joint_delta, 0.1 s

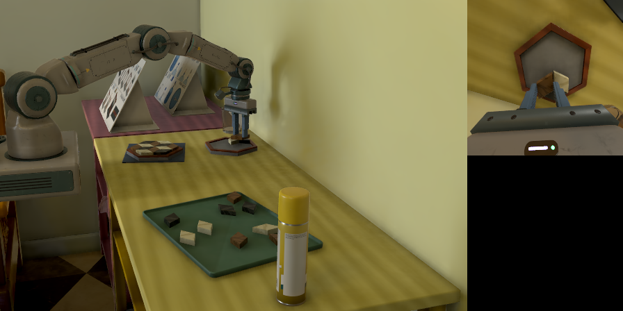R joints -21 67 1 47 -1 66 -8, 713 260 57, 1 0 -100, -49 87 0, 32. Torso joints 523. Base. Camera 182 -1650 592, 24 92 -30, 97 -26 0

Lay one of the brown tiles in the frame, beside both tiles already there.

R499513501481502506505468 B500500500
